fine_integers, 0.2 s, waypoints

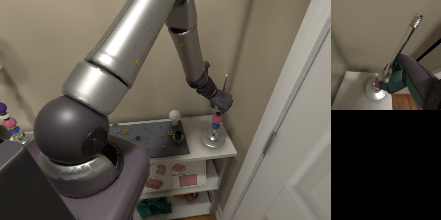R 599 -247 223, 36 4 -93, 9 -100 0, 23, tips 17 21 124, 15 72 126, 7 45 63, -10 43 56, -22 42 51. Base. Camera -117 -219 765, 74 23 -64, 30 -95 0
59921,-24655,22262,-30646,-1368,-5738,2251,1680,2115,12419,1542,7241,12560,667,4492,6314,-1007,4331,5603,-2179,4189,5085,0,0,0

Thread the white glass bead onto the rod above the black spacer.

59878,-24750,20502,-30664,-1355,-5763,786,1587,3407,12132,1689,5813,12257,665,4492,6332,-1017,4300,5621,-2158,4175,5112,-15,-2,0
